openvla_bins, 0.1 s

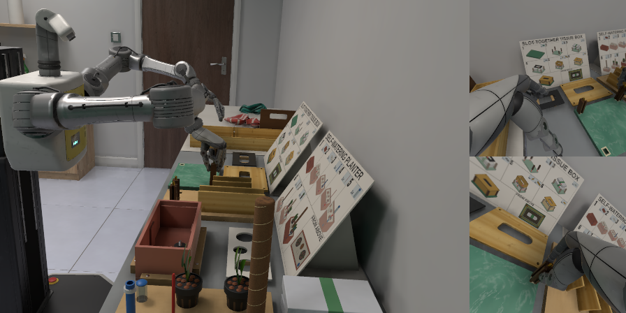R -71 38 1358, -2 95 31, 99 7 -15, 5, tips 16 35 134, 17 64 136, 7 48 68, -11 46 60. L -121 -167 1665, -5 98 -21, -100 -5 -2, 104, tips 9 10 133, 25 -112 135, 7 -113 135, -11 -113 131. Base. Camera 539, 5 -95 -30

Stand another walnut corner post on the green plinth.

128 128 129 128 128 128 0 128 128 128 128 128 128 128 128 128 128 128 128 128 128 128 128 128 128 255 128 128 128 128 128 128 128 128 128 128 128 128 128 128 128
